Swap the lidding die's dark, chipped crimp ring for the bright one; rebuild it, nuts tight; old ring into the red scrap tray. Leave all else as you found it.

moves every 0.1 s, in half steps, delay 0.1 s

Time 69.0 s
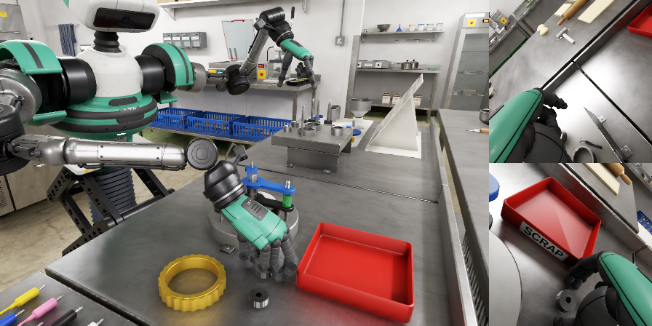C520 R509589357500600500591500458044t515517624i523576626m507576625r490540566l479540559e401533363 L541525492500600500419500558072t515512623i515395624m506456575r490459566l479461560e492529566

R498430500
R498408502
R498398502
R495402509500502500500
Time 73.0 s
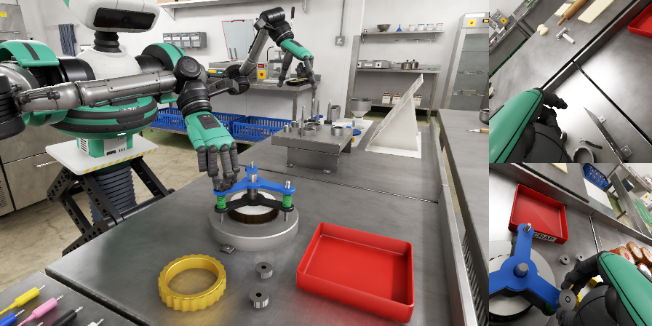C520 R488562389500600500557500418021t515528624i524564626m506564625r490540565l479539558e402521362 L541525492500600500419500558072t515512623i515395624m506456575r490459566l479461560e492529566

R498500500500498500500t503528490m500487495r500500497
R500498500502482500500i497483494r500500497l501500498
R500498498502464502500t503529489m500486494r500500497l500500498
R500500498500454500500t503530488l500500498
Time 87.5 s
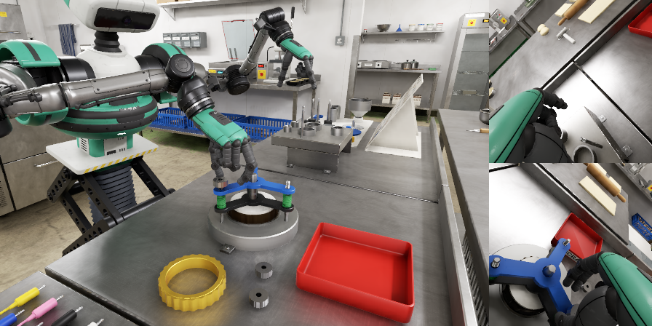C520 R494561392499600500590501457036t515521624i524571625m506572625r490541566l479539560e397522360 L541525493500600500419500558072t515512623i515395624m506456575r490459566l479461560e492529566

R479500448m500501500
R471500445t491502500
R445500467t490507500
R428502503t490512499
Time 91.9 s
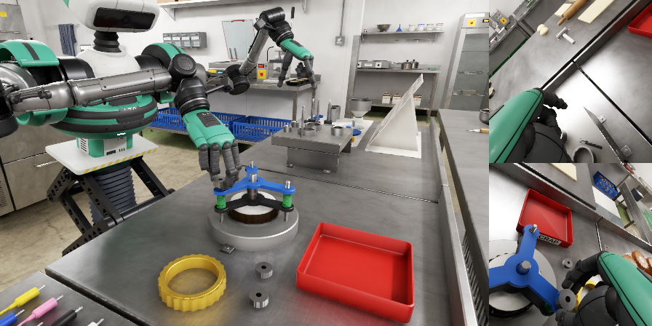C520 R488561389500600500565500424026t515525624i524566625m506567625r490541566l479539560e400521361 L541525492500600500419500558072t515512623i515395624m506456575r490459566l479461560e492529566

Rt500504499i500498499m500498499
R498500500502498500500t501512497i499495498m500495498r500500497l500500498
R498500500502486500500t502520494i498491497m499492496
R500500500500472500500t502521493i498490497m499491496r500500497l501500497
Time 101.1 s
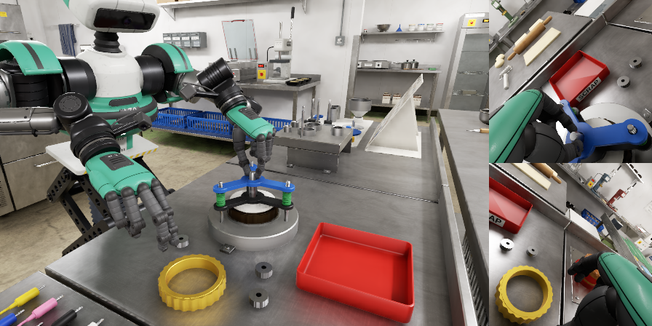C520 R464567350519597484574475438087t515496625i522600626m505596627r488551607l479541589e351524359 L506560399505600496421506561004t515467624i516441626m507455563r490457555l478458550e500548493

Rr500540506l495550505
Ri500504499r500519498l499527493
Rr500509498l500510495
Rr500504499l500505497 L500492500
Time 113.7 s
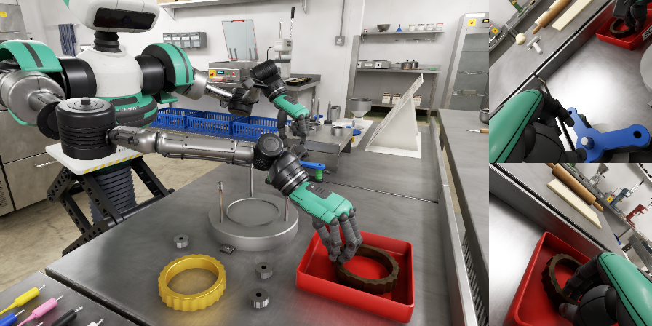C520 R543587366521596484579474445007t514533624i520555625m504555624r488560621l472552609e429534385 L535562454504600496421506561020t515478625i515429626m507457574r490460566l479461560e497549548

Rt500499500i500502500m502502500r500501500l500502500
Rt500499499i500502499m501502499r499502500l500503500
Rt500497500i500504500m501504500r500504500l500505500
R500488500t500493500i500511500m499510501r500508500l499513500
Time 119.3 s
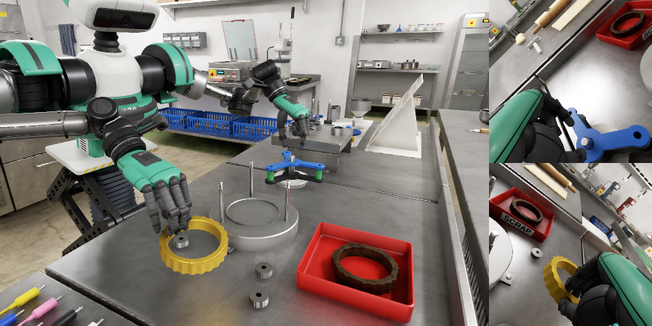C520 R471568364520597485578475443006t517537623i520558626m504557626r488564621l473553609e360527357 L535562454504600496421506561020t515478625i515429626m507457574r490460566l479461560e497549548

R529412553e562478494
R534426564500504498500t502536481m501486492e574480497
R540450578500504500500
R547470587
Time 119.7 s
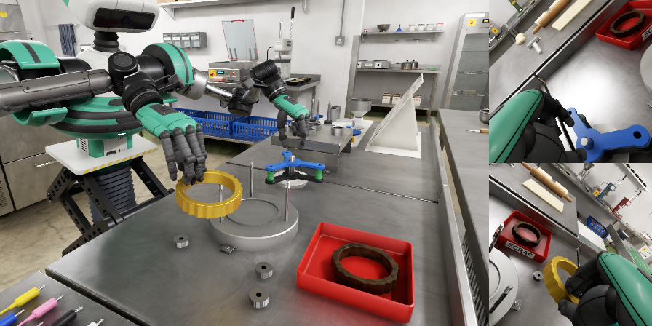C520 R478551376520597485576475440006t517537623i520558626m505557626r488564621l473553609e373522356 L535562454504600496421506561020t515478625i515429626m507457574r490460566l479461560e497549548

R550486590498502498500
R550494590
R548498591498502498500
R548500591498502498500
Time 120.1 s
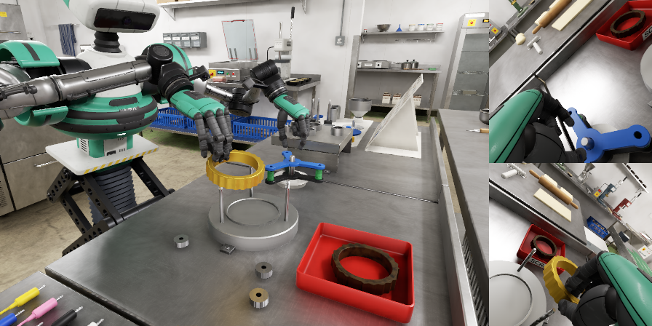C520 R489549394519597484575475439006t517537623i520558626m505557626r488564621l473553609e394520359 L535562454504600496421506561020t515478625i515429626m507457574r490460566l479461560e497549548

R538518574
R524544549
R511566523
R503572506499502496500
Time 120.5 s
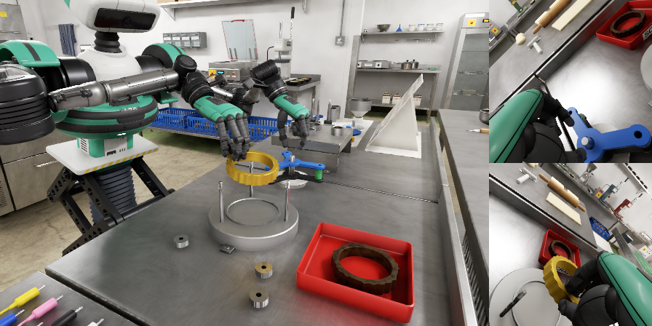C520 R496556408519597483575475439006t517537623i520558626m505557626r488564621l473553609e410522367 L535562454504600496421506561020t515478625i515429626m507457574r490460566l479461560e497549548

R498562500t501535481m499485491
R498546500498500498500
R498524500
hold
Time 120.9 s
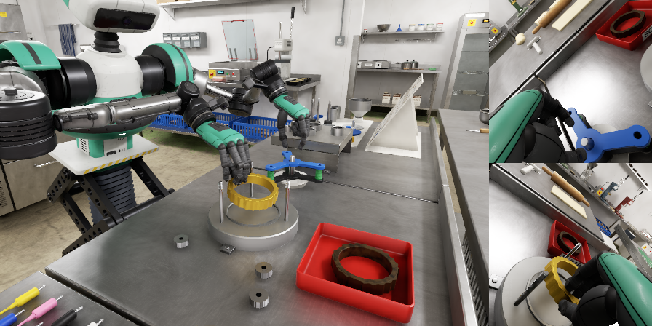C520 R496569408519597483574475438006t517537623i520558626m502557626r488563621l473553609e411528367 L535562454504600496421506561020t515478625i515429626m507457574r490460566l479461560e497549548

R498496500
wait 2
R498500502
R497508504
R497518506t500535482i499472486m504485491
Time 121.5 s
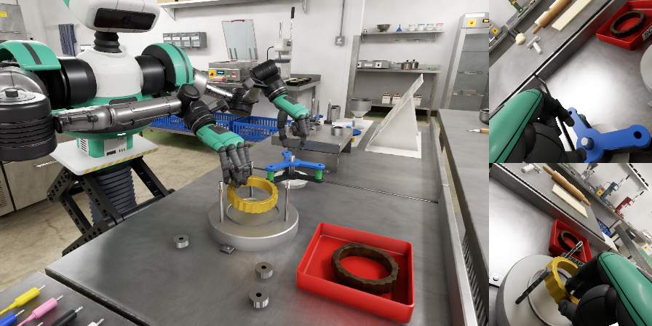C520 R496570408520597483574474438006t517537623i520558626m501557626r487563621l473553609e411528367 L535562454504600496421506561020t515478625i515429626m507457574r490460566l479461560e497549548

R495524507
R495524505
R495518505
R498510502
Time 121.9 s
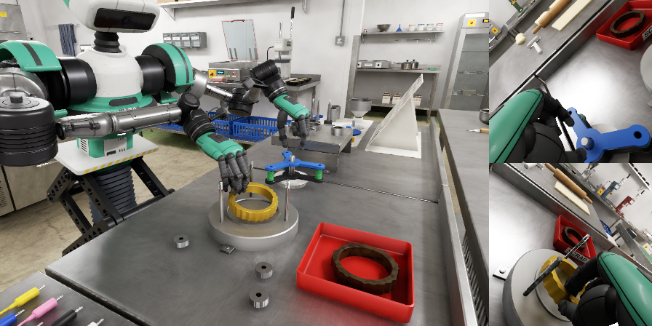C520 R496576409519597483574475438006t517537623i521558626m508557626r488564621l473553609e411531368 L535562454504600496421506561020t515478625i515429626m507457574r490460566l479461560e497549548

R504504498i498474487
R505504493
R505506493
R503506496
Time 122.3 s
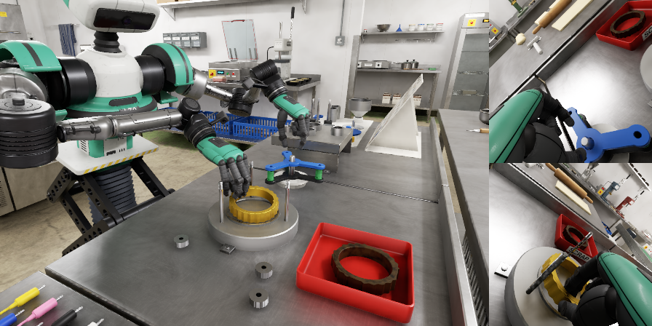C520 R496578409520597483574474438006t516536624i521557626m508557625r488564621l473553609e411532368 L535562454504600496421506561020t515478625i515429626m507457574r490460566l479461560e497549548

R500506498
R498506502
R498506502t501537480i498476488r500498500
R498504502
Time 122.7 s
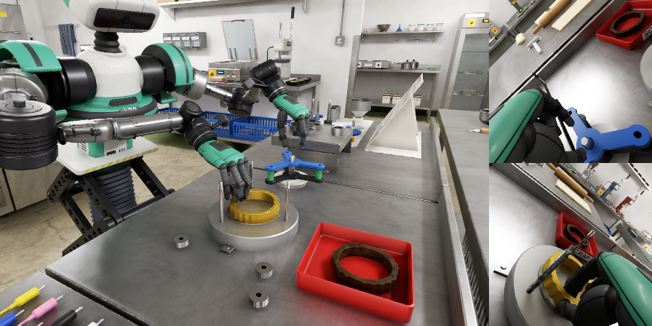C520 R497580408520596483574474438005t516535624i521556626m508556625r488563620l473553609e411532368 L535562454504600496421506561020t515478625i515429626m507457574r490460566l479461560e497549548

R498504500
hold
hold
R498494500
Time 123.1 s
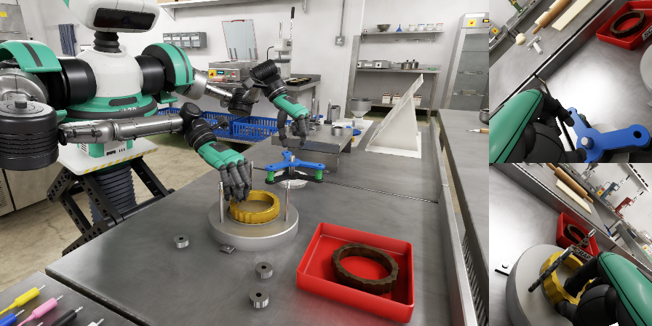C520 R497580408520596482574473439005t516535624i522556626m508556625r488564620l473553609e411532368 L535562454504600496421506561020t515478625i515429626m507457574r490460566l479461560e497549548

R498486500
R500474500
R500464500
R500462502t502537480i498477489m496485491
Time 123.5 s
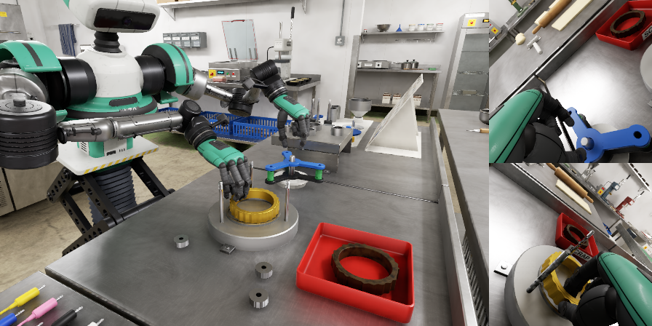C520 R496578408519597483574474438006t516535624i522556626m509556625r488564621l473553609e411531368 L535562454504600496421506561020t515478625i515429626m507457574r490460566l479461560e497549548

R498466502
R498478500
R500488500t505536481i500474487m504486493
Rt504536481i500472486m504488493
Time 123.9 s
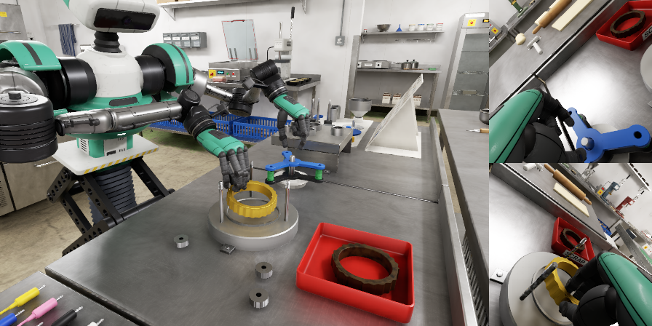C520 R496573409519597483574474438006t515536624i519558626m500556625r487562621l473553609e411529368 L535562454504600496421506561020t515478625i515429626m507457574r490460566l479461560e497549548

hold
R498494500t502536481i499474487m502485491
hold
R496500501
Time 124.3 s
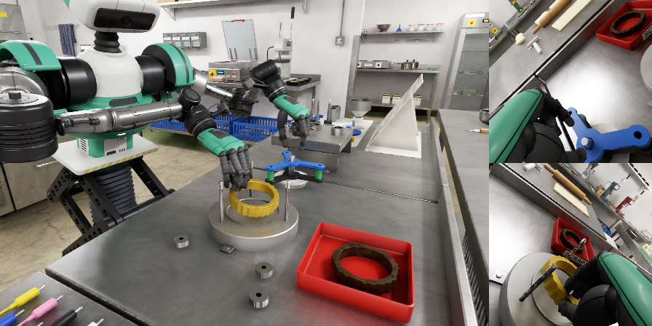C520 R497572409519597483574474438006t516536624i521557626m503558626r488563621l473553609e411529368 L535562454504600496421506561020t515478625i515429626m507457574r490460566l479461560e497549548

R494510501
R490518501m499483490
R490518499
R494514499
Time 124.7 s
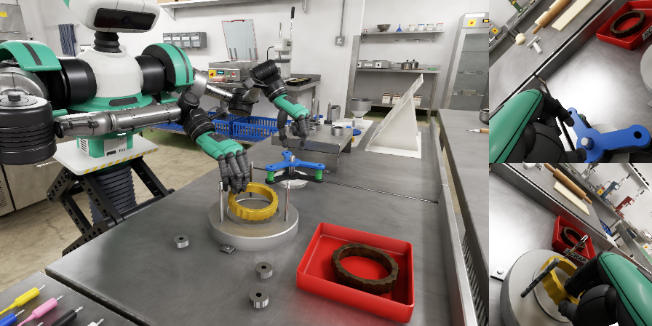C520 R496575408519597483574474438006t516536624i521557626m504558626r488563621l473553609e410530367 L535562454504600496421506561020t515478625i515429626m507457574r490460566l479461560e497549548

R499506496m504486492r500499500
R503504496
R505506493
R505508495m501485491
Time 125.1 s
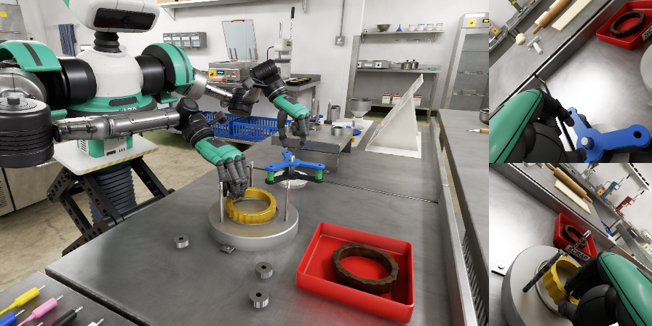C520 R495578408520597483574474438006t516536624i521557626m504557625r488562620l473553609e410531367 L535562454504600496421506561020t515478625i515429626m507457574r490460566l479461560e497549548

R501508496
R498508498
R496506499
R498506498
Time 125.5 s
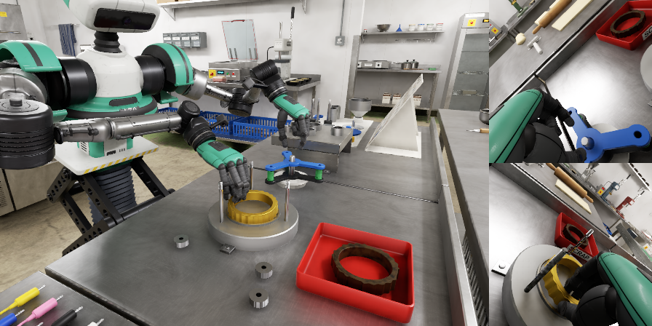C520 R496579408520596483574474438006t516535624i521556626m503556624r488563621l473553609e410532368 L535562454504600496421506561020t515478625i515429626m507457574r490460566l479461560e497549548

R498506498
Rt501537480i498476488m502487493
hold
hold
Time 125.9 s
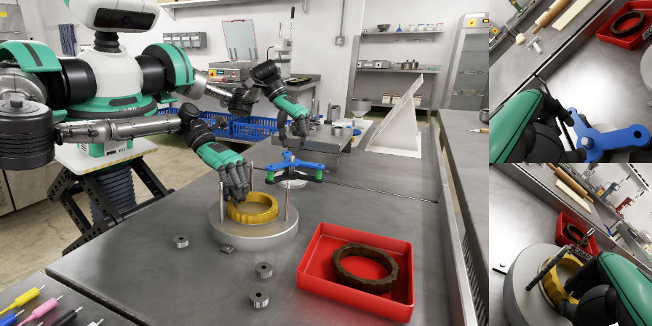C520 R496580408520596483574473439006t516535624i521556626m503556624r488563621l473553609e410532368 L535562454504600496421506561020t515478625i515429626m507457574r490460566l479461560e497549548

R498508498502502502500t499520492i499488495m501493497r500499500 L500508500500498498500t500494500i500506500
Rt500501500i499500500m499500500r500499500 L500518500500494498500
Rt500499500i499501500m500501500r500501500l500501500 L498528500t500495500i500506500
R498508500500500500500t500498500i499501500m500501500r500501500l500502500 L500534498502496500500t500495500i500506500
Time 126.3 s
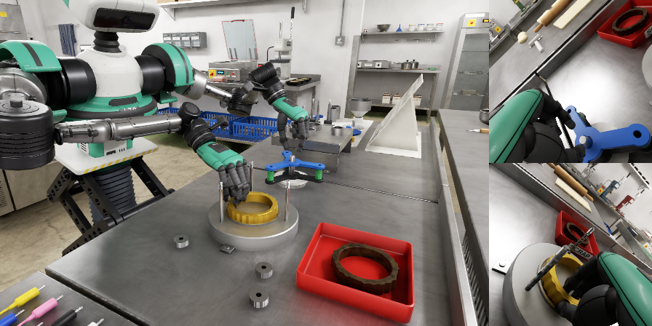C520 R496580407520597483574474438008t516534624i521557626m502558625r488564621l473553609e410532368 L535565454505600496420507559012t515473625i515434626m507457574r490460566l479461560e497549549

Rt500498500i500501499m500501499r500502500l500503500 L500530498t499496500i500506500
Rt500496500i500502499m500502499r500502500l500504500 L500522498t499495500i500506500
Rt499490500i500510499m500508499r500508500l499512500 L500512500t500495500i501506500
R500506498t499483501i500516499m501516500r500514500l500518500 Lt500495500i500501500
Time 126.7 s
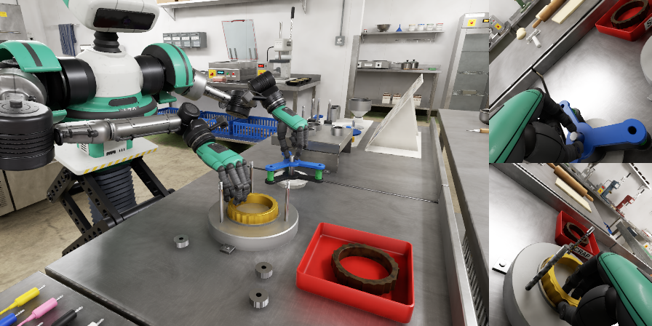C520 R496580408520597483574474438011t517534623i521560625m502560624r487567621l473557609e410532368 L535570454506600497419506558005t515468625i515440626m507457574r490460566l479461560e496551549

R498492500t498475501i500517500m501515501r500518500l499516501 Lt501496499i501506498
R500470500t499486501i500510500m501511501r500511500l500514500 Lt501492497i502511496m500500498r500500498l500499498
R500444502t499494500r500503500 Lt502487495i503516494m500500497r500500497l501500497
R498424502t500502500r500498500 Lm500500497r500500497l501499497
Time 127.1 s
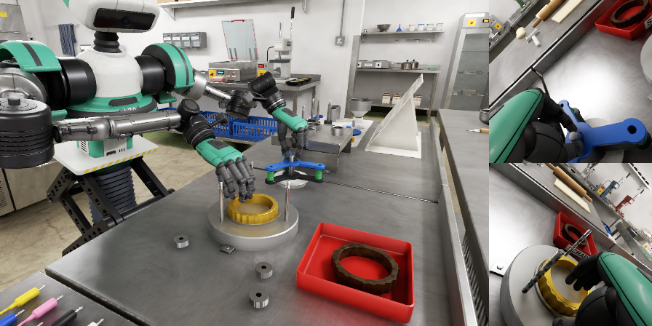C520 R496578407520597483574474438048t515513624i521577625m503576625r487584621l472575610e410531367 L535571454506600497419506558003t515467625i516441626m507457574r490460565l478461559e495551550

R498412502t500503500r500496500e502470498 Lt501487496m500500497r500500497l501499497
R498416500r500496500 Lm500500497r500500497
R498436500r500496500 Lm500500497r500500497l500500498
R500456500 Lm500500497r500500497l500500498
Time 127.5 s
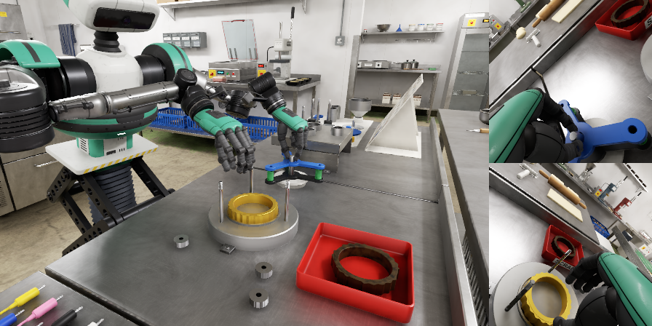C520 R496560407520597483574474438048t515515624i521578625m504578625r487580621l472580609e410525367 L535571454506600497419506558003t515467624i517442626m507457569r490460561l479460555e495551550

R500478502 L500496500
R500492500 L500492500m500500497r500499498l500499498
L500488500
L498486500m500500497r500499498l500499498
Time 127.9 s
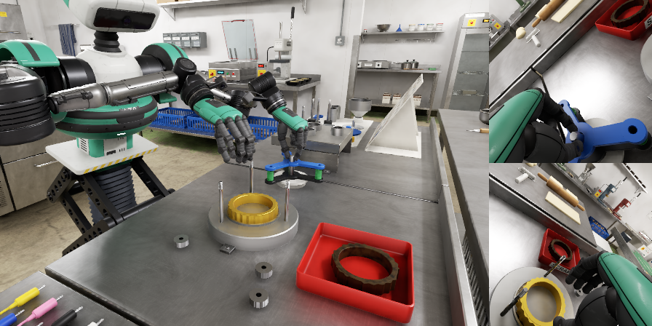C520 R496556407519597483574474438047t515515624i521578625m504578625r487579621l472580609e411522367 L535570454505600497419506558003t515467624i517442626m507456566r490459558l479459553e495551550

L498486500
hold
Lt502486495m500499499r499498499
L500492500
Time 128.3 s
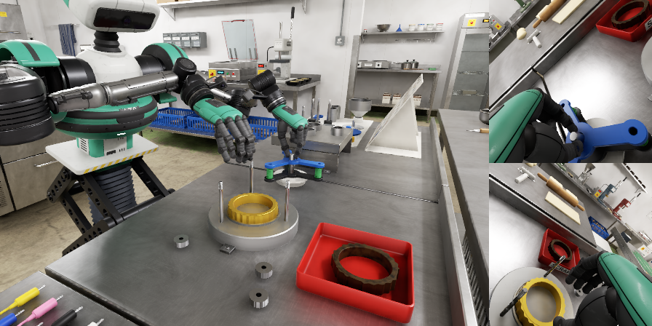C520 R496556407519597483574474438047t515515624i521578625m504578625r487578621l472580609e411522367 L535569454505600497419506558003t515467624i517442626m507456564r490459556l478459551e496551549

hold
hold
hold
hold
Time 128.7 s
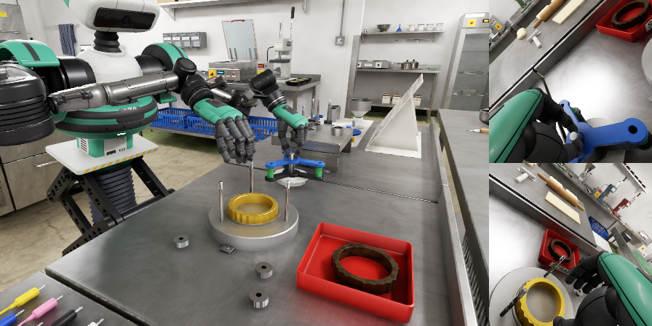C520 R496556407519597483574474438047t515515624i521578625m504578625r487578621l472580609e411522367 L535569454505600497419506558003t516467624i517442626m507455563r490457556l478459551e496551549

Rt500497500i500504501m501501500r500499500
Rt500489501i501513502m501508501r500487496l501494500
Rt500480500i502520500m502518501r501470479l504475492
Rt500477499i502519499m502524500r502464455l507460471
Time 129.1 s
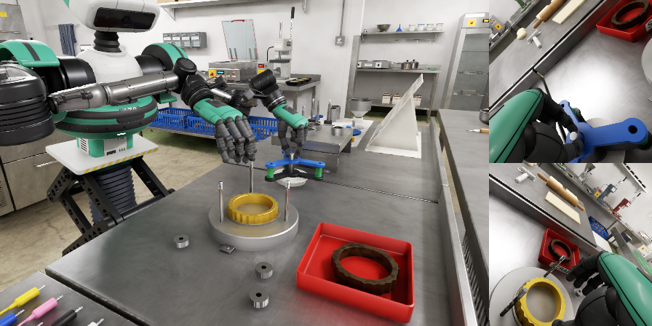C520 R496556407519597483574474438062t515509625i522587627m504583626r487570619l473575609e411522367 L535569454505600497419506558003t516467624i517442626m507455563r490457556l478459551e496551549

Rt500483498i502514498m502519499r503478453l505469456
Ri501508498r501493473l502487464
Rl500499480
Rr500500498
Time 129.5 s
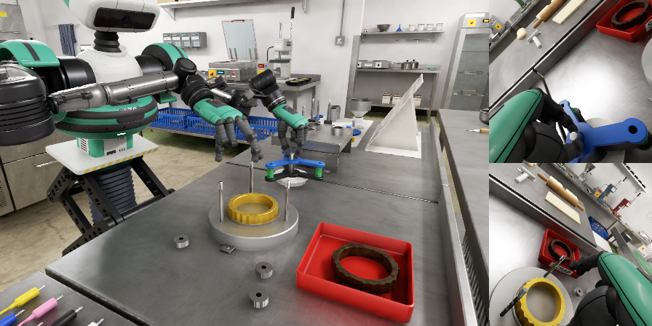C520 R496556407519597483574474438096t515489623i524605625m506605626r490540571l478538567e411522367 L535569454505600497419506558003t516467624i517442626m507455563r490457556l478459551e496551549

R498498498500498500500t500502501i500497501m500498500r500501496l501500497 L498492500
R489498489502496502500t500508501i500492500m500492500 L498478500
R477498477505494505500t500512501i500489500m500488500 L498462500
R458498457507490509500t500513501i500491499m500488500r500500499 L498440500
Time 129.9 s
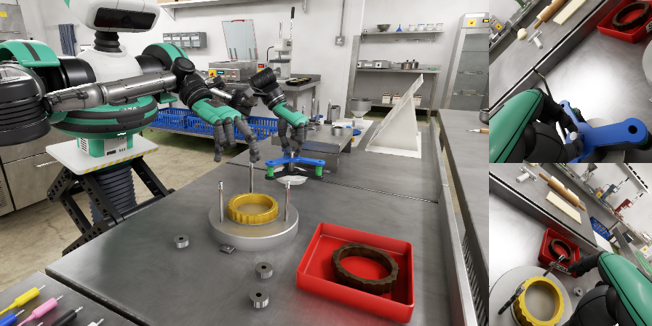C520 R494556406519597484575476439092t515492624i524597626m507600625r490541567l479539560e409522366 L535566454505600497419506558003t516467624i517442626m507455563r490457556l478459551e496550549

R442496439508486513500i500490500m500488500 L498424500
R432496428510482515500i500488500m500488500 L498416498
R430498426510480515500t500503498i500488500m500488500 L496416497e524474471
R433508430512480517500t500508499i500495500m500490500 L493418489
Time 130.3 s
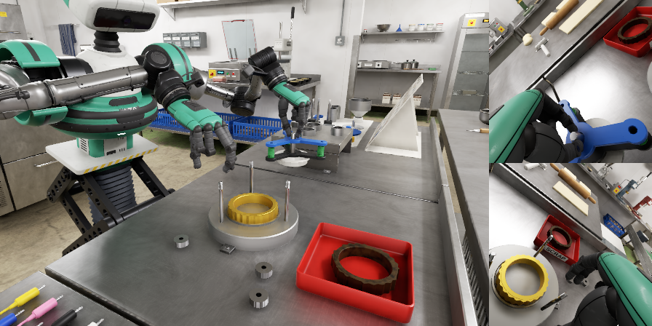C520 R482555393510599492583487447065t515504625i524583626m507584625r490540566l479539560e392522359 L535552454506600497419506558003t516467624i517442626m507455563r490457556l478459551e500547545

R437522433512480517500t500510500i500495500m500495500 L487422479
R449548446508486513500t500506500i500499500m500499500 L479436462
R465570460503494508500i500496499m500497499r500500499l500501499 L471454445
R481586478i500499500m500499500 L466472436500502500500
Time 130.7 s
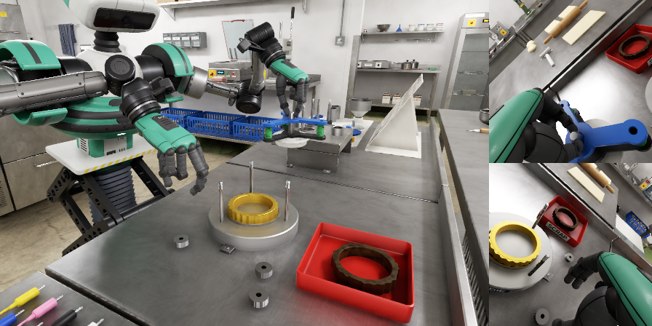C520 R470563381501600499590499456050t515513624i524577625m506578625r490540566l479539560e371523356 L531538448505600497419506558003t515467624i517442626m507455563r490457556l478459551e505542534

R493588491 L463486432
R498570498t500506500i500498500m500498500 L461494430
R498546500t500502500i500499500m500499500 L461494430
R498520502t500503500i500499500m500499500 L461494430498502500500
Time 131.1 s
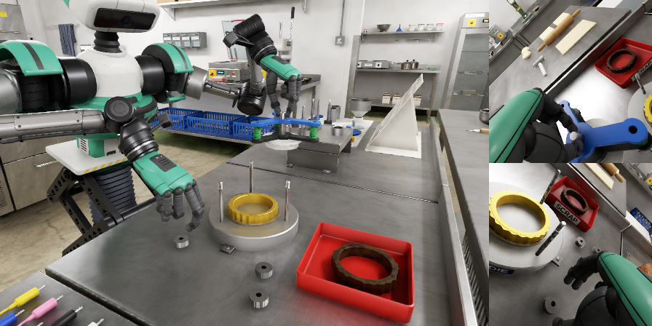C520 R468579379500600500590500457045t515516624i523575625m506575625r490540566l479539559e366528357 L524536433505600497419506559003t516467624i517442626m507455563r490457556l478459551e507541519

R498506502i500501500m500501500 L461496430
L461496430
L461496430500502500500
L461496430
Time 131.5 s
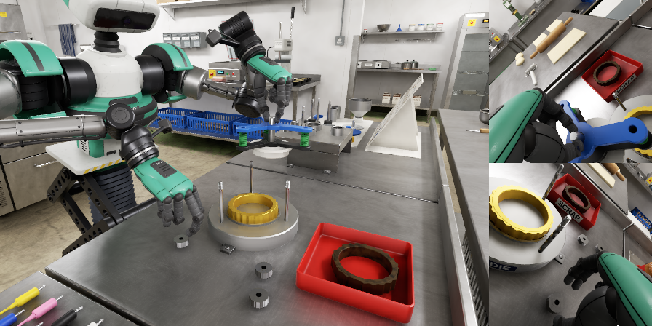C520 R468581379500600500590500457044t515517624i524576625m506576625r490540566l479539559e366529357 L516535418505600497420506560003t516467624i517442626m507455563r490457556l478459551e506540504

L461496432
L463496434t503486496
L464500438498502500500e484486452
L474514457e488496471
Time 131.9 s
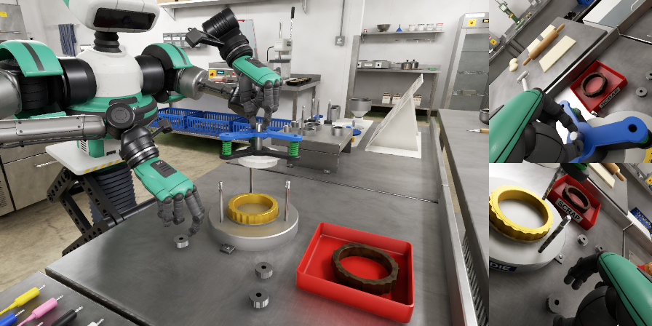C520 R468581379500600500590500456044t515517624i524576625m506576625r490540566l479539559e366529357 L508536404505600497420506560004t516467624i517442626m507455563r490457556l478459551e502537491

L487526477e493510493
L495532493
L498526500
L498514502
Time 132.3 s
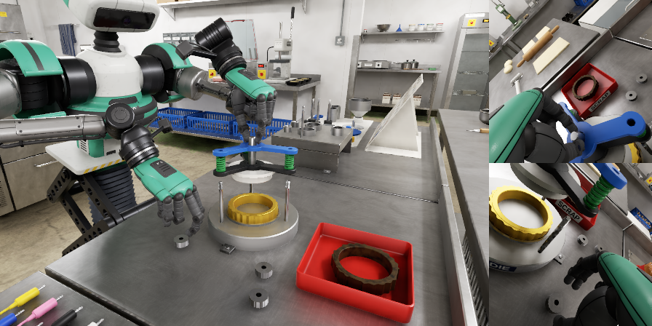C520 R468581379500600500590500457044t515517624i524576625m506576625r490540566l479539559e366529357 L506542399505600496421506561004t517467624i517442626m507455563r490457556l478459551e500538487

hold
Lt500486495i501513495
hold
hold
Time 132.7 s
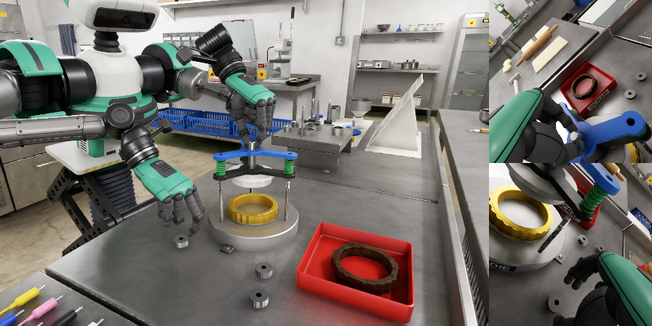C520 R468581379500600500590500457044t515517624i524576625m506576625r490540566l479539559e366529357 L506544399505600496421506561003t517467624i516442626m507455563r490457556l478459551e500540488

hold
hold
hold
hold
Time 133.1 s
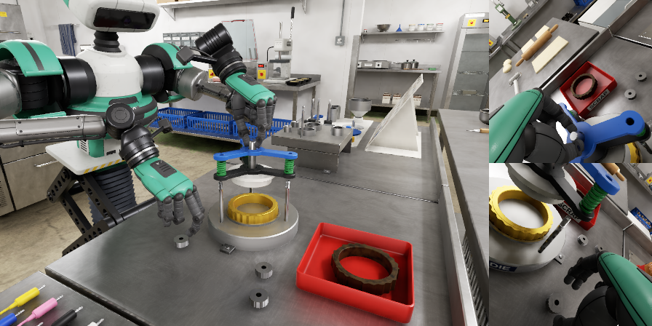C520 R468581379500600500590500457044t515517624i524576625m506576625r490540566l479539559e366529357 L506544399505600496421506561003t517467624i516442626m507455563r490457556l478459551e500540488

hold
hold
hold
Lt499486496
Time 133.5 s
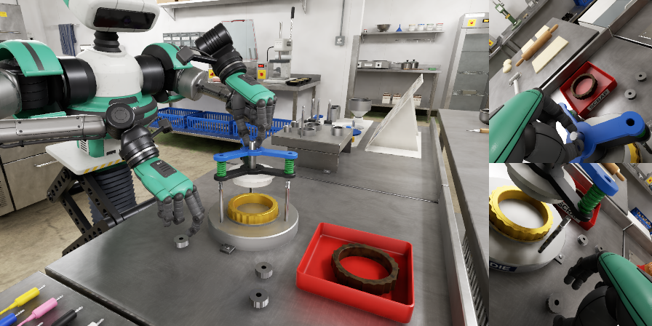C520 R468581379500600500590500457044t515517624i524576625m506576625r490540566l479539559e366529357 L506544399505600496421506561003t517467624i516442626m507455563r490457556l478459551e500540488

hold
hold
hold
hold
